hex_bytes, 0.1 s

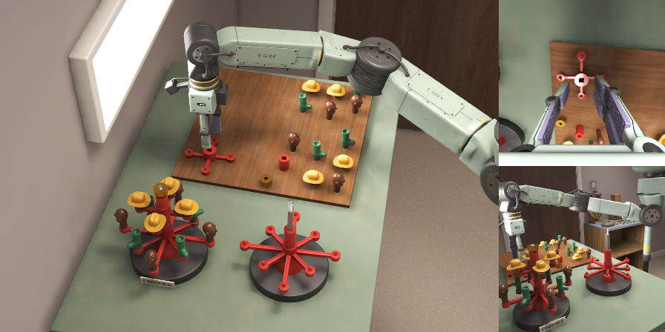R -112 1233 1323, 0 100 0, 16 0 99, 42. Base. Camera 1320, -1 71 70, 100 2 0

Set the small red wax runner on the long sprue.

80080585D8067FA81BA67800800800
